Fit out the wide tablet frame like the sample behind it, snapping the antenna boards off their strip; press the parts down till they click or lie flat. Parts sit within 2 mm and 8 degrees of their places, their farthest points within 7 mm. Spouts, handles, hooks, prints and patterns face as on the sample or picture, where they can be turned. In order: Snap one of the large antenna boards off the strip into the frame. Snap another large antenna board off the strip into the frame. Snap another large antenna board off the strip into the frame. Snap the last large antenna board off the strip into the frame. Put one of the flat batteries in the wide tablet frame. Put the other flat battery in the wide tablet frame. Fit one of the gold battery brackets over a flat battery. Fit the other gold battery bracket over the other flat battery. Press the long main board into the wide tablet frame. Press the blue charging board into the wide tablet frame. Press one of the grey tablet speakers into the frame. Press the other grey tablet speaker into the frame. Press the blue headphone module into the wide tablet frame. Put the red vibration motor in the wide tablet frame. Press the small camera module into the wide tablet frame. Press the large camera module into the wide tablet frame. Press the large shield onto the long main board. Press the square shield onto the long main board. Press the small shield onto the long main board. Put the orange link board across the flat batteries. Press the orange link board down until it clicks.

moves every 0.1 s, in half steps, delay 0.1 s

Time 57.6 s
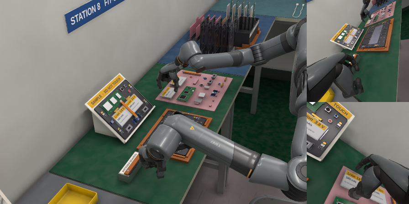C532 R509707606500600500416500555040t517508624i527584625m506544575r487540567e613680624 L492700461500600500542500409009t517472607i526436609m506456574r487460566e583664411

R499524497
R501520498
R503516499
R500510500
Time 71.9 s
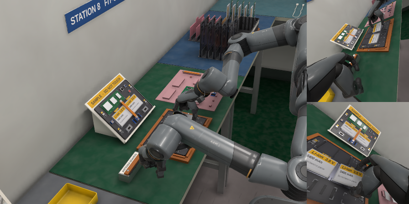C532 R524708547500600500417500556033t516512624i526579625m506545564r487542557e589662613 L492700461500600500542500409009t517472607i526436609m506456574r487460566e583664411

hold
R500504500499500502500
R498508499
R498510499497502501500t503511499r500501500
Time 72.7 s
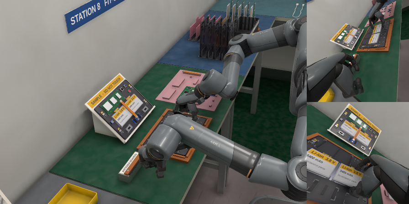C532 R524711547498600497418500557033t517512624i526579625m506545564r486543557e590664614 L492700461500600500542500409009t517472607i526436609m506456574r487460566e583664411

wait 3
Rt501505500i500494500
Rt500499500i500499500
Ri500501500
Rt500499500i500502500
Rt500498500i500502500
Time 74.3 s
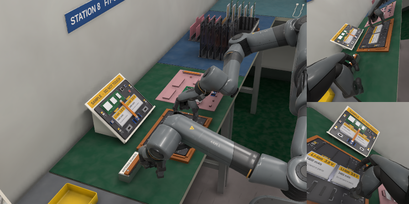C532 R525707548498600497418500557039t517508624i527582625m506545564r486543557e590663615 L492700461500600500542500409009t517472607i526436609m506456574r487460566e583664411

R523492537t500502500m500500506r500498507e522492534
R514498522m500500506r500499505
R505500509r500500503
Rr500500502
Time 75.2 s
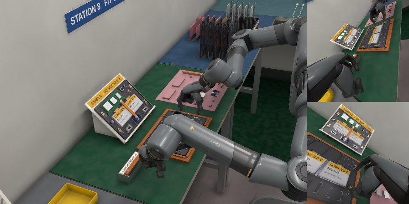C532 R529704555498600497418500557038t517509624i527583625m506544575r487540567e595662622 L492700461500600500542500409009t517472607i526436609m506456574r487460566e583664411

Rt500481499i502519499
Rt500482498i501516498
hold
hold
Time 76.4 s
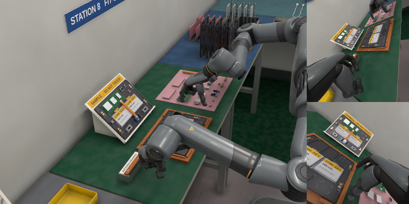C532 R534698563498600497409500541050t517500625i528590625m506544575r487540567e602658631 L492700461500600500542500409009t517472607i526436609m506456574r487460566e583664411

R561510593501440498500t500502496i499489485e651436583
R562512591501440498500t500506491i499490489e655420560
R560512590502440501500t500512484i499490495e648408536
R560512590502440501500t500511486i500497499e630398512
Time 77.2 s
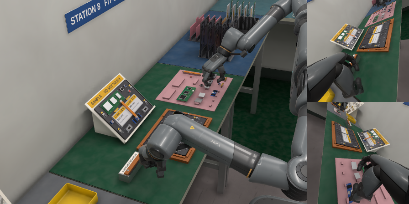C532 R560702602500600499410500456023t517518608i526571609m506544575r487540567e656624649 L492700461500600500542500409009t517472607i526436609m506456574r487460566e583664411

R539510564503458499500m500499500r500500501
R538512561503456499500t500504498i500498499m500500499r500500499
R537514558501452498500t500503499i500501500m500501500r500500499
R531518544501460498500i500499500
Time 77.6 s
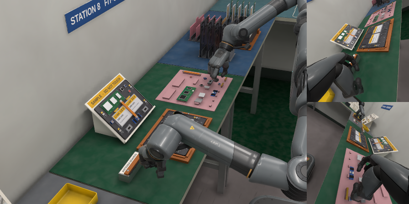C532 R568705616499600500429499430019t517521607i526569608m506543574r487540566e662616646 L492700461500600500542500409009t517472607i526436609m506456574r487460566e583664411

R519522526499478497500i500502501m500500501r500500501
R510518511t500501500
R503508503501498498500
R500502500
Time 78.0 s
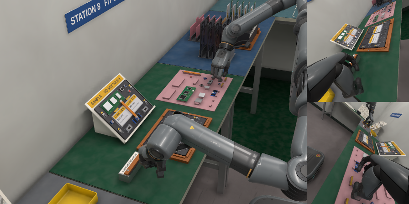C532 R572708621500600500440500420018t517522607i526570609m506544575r487540567e662617647 L492700461500600500542500409009t517472607i526436609m506456574r487460566e583664411

hold
hold
R500506500
R500518500
R500524500
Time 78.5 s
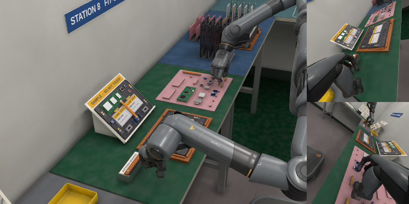C532 R572709621500600500440500420018t517523607i526570609m506544575r487540567e661618647 L492700461500600500542500409009t517472607i526436609m506456574r487460566e583664411

R501524498
R500520500
R500516500
R500512500
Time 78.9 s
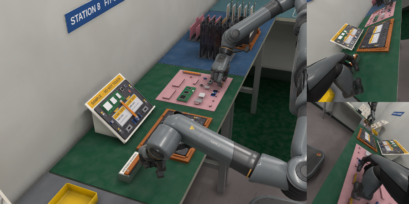C532 R572714621500600500440500420018t517523607i526570609m506544575r487540567e660620648 L492700461500600500542500409009t517472607i526436609m506456574r487460566e583664411

R502508501
R502504501
hold
Rt500503501i500496500
Rt500504501i500495500
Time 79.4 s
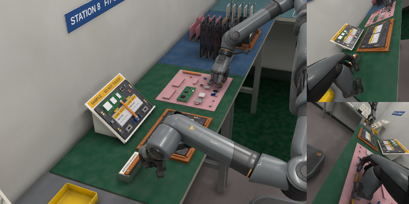C532 R572716621500600500440500420018t517523607i526570609m506544575r487540567e659621648 L492700461500600500542500409009t517472607i526436609m506456574r487460566e583664411

Rt500504500i500495499
Rt500503500i500495500
Rt500498499i500499499
Rt500501499i500497499m500500499r500500499
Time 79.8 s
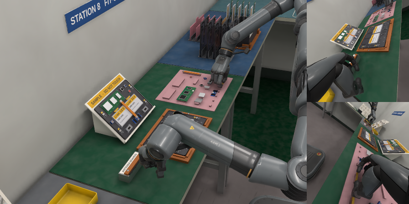C532 R572716621500600500440500420013t517526608i526566609m506544575r487540567e659621648 L492700461500600500542500409009t517472607i526436609m506456574r487460566e583664411

Rt501504498i500495498m500500497r500500497
Rt501506498i500495498
Rm500500497r500500497
Rt500506498i499493497m500500497r500500497
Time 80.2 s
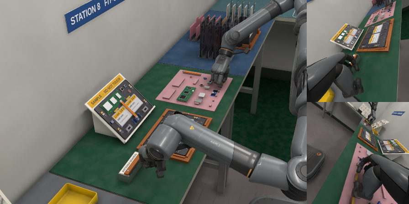C532 R572716621500600500440500420013t517525608i526565609m506544572r487540564e659621648 L492700461500600500542500409009t517472607i526436609m506456574r487460566e583664411

Rm500500497r500500497
Rm500500497r500500497
hold
R500496500m500500497r500500497
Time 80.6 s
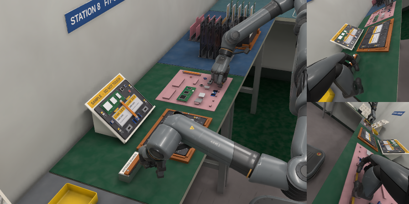C532 R572716621500600500440500420013t517525608i526565609m506544569r487540561e659621648 L492700461500600500542500409009t517472607i526436609m506456574r487460566e583664411

R500480500
R495460491
R476446465t501506497m500500497r500501498
R453446438
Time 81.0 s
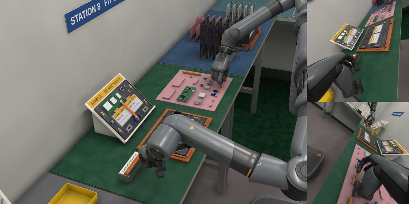C532 R572711620500600500440500420013t517525608i526565609m506544567r487540558e660619647 L492700461500600500542500409009t517472607i526436609m506456574r487460566e583664411

R436466412
R427488399m500501499r500502499e427536516
R423498393
R423498393
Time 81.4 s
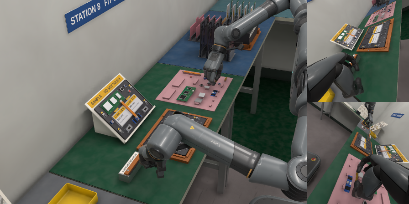C532 R557704600501600500440500420013t517526608i526565609m506544564r487542556e645626650 L492700461500600500542500409009t517472607i526436609m506456574r487460566e583664411

R425500394
R423500393
R425500394e392538472
R423500393
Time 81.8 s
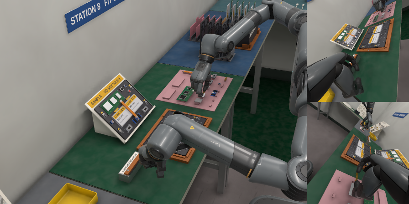C532 R542703579501600500440501420013t517526608i526565609m506545564r486543556e627635648 L492700461500600500542500409009t517472607i526436609m506456574r487460566e583664411

R423500393
R423502393
R423500393
R423502393e410516418
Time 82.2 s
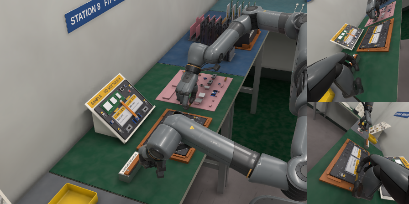C532 R526703556501600500440501420013t517526608i526565609m506545564r486543556e604642637 L492700461500600500542500409009t517472607i526436609m506456574r487460566e583664411

R422504395e414512407
R425506399e427510404
R437518415e442514409
R452530435e462518424
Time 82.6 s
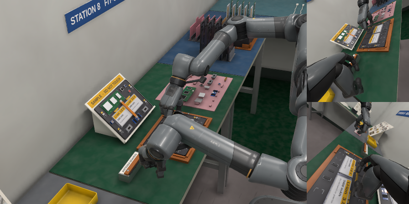C532 R509704533501600500440501420013t517526608i526565609m506545564r486543556e585645617 L492700461500600500542500409009t517472607i526436609m506456574r487460566e583664411

R473536466e483518455
R489534491
R497522501
hold
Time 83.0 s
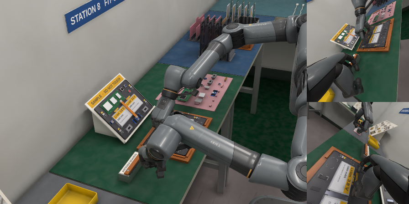C532 R503711523501600500440501420013t517526608i526565609m506545564r486543556e579648605 L492700461500600500542500409009t517472607i526436609m506456574r487460566e583664411

hold
hold
R501506503t502510496i499489495r500500501
R501510503t503512495i499487494
R502510501
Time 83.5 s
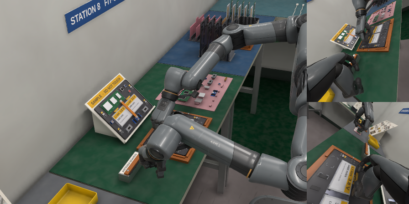C532 R503712523500600500440500420013t517526608i526565609m506545564r486543556e580649605 L492700461500600500542500409009t517472607i526436609m506456574r487460566e583664411

R502510501t502513495
R500508500r500500499
R500506500500502500500
R502510501
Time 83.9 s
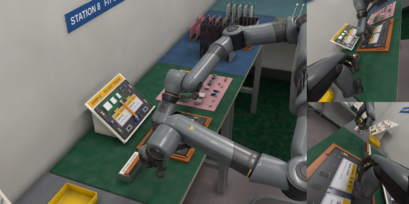C532 R503714524500600500440500420013t517526608i526565609m506545564r486543557e580650605 L492700461500600500542500409009t517472607i526436609m506456574r487460566e583664411

R502520501503500499500
R504528502504500495500
R504536502504500495500
R504536502504500495500
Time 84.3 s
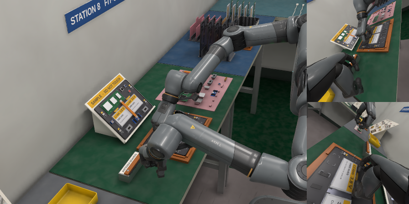C532 R503715524500600501439501420013t517526608i526566609m506545564r486543556e580650604 L492699461500600500542500409009t517472607i526436609m506456574r487460566e583664411

R504536502
hold
hold
R504522502500500500500t501512497i499487496
R502512501497500503500t501508498i499491498
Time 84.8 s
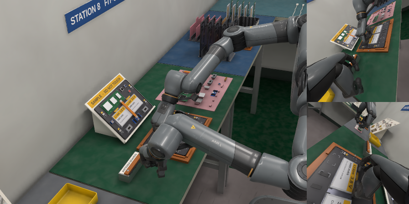C532 R503715524501600502439502420014t517525607i526566608m506545564r486543556e580651604 L493699461500600500542500409009t517472607i526436609m506456574r487460566e583664411

R502504501t501503499i500497499
R500500500t500499499i500501499
R500498500
Rt500497500i500502500
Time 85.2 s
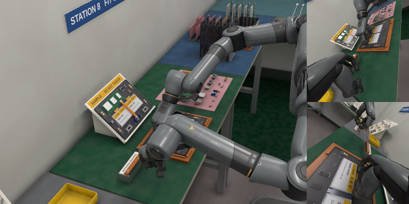C532 R503715524500600500439500420013t517526607i526566608m506545564r486543556e580651605 L492700461500600500542500409009t517472607i526436609m506456574r487460566e583664411

Ri500502500
R500494500i500502501m500499503r500499503
R500480500i500502500m500499507r500498506
R506464507i500502501m500498507r500498507
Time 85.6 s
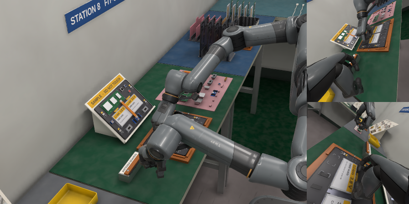C532 R503714523500600500439500420017t517523607i526568608m506545564r486543557e580651605 L492700461500600500542500409009t517472607i526436609m506456574r487460566e583664411

R523454532m500500507r500498506e516472547
R542454563m500500505r500499505e533472574
R559470588e553478592
R571488602
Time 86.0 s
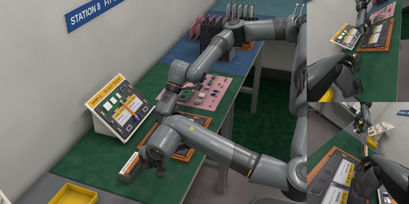C532 R507705530499600500439500420018t517523607i526570609m506543573r487540564e584646614 L492700461500600500542500409009t517472607i526436609m506456574r487460566e583664411

R575498608
R575502608499498497500
R574502605
R574502605e595472562
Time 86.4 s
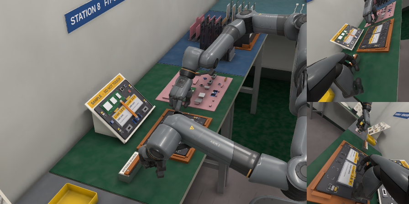C532 R523703553499600500440499420018t517523607i526570609m506543574r487540566e601643635 L492700461500600500542500409009t517472607i526436609m506456574r487460566e583664411

R574502605e599464553
R573502607e605460545
R573502607
R575502608
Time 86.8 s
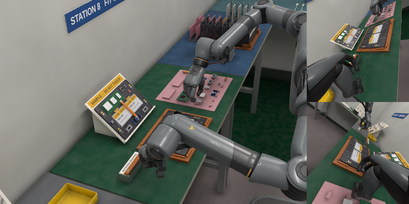C532 R538703576499600500440499420018t517523607i526570609m506543574r487540566e623636647 L492700461500600500542500409009t517472607i526436609m506456574r487460566e583664411

R575500608
R574500605
R574502605
R573502607
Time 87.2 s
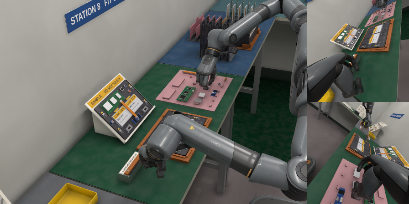C532 R556703602499600500440499420018t517523607i526570609m506543574r487540566e651624649 L492700461500600500542500409009t517472607i526436609m506456574r487460566e583664411

R573500607
R572502604
R565506595
R555510582
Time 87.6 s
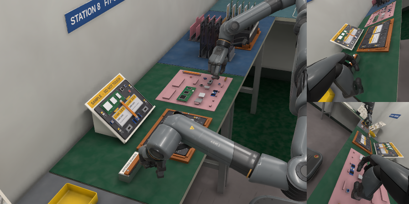C532 R572704625499600500440499420018t517523607i526570609m506543574r487540566e664615645 L492700461500600500542500409009t517472607i526436609m506456574r487460566e583664411

R536518556
R520526529
R506518511
R501506503
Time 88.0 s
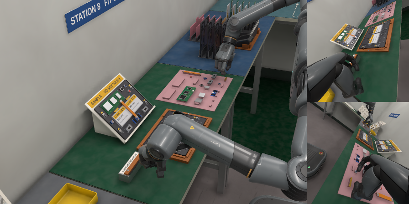C532 R579708635500600499440499420018t517523607i526570609m506543574r487540566e665615645 L492700461500600500542500409009t517472607i526436609m506456574r487460566e583664411

hold
hold
R500510500
R500522500
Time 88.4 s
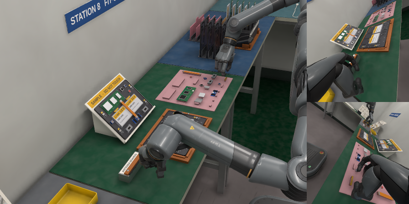C532 R579708635500600500440500420018t517523607i526570609m506543574r487540566e665615645 L492700461500600500542500409009t517472607i526436609m506456574r487460566e583664411

R500526500
R500524500502498501500
R500520500
R500516500500500500500
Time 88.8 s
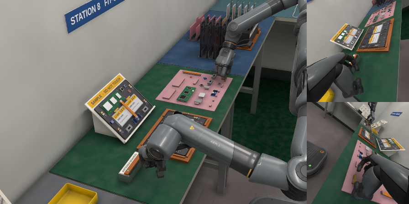C532 R579714635500600500440500420018t517523607i526570609m506543574r487540566e663617646 L492700461500600500542500409009t517472607i526436609m506456574r487460566e583664411

R500510500
R500506500
hold
hold
